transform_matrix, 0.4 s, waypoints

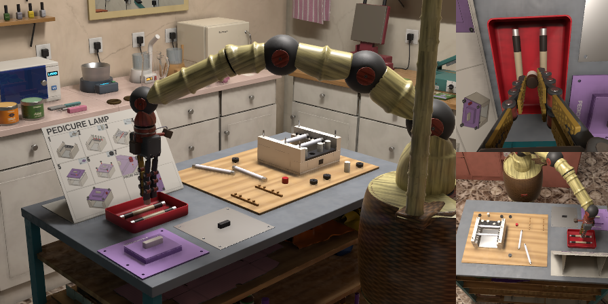R 722 416 86, 1 0 -100, -99 12 -1, 19. Base. Camera -692 1731 844, 61 -73 -31, -77 -64 0
matrix: -0.122 -0.992 0.011 0.722 -0.993 0.122 0.003 0.416 -0.004 -0.011 -1.000 0.086; gripper: 0.019
base: 0.000 0.000 0.000

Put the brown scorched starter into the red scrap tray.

matrix: -0.122 -0.992 0.011 0.722 -0.993 0.122 0.003 0.415 -0.004 -0.011 -1.000 0.079; gripper: 0.013
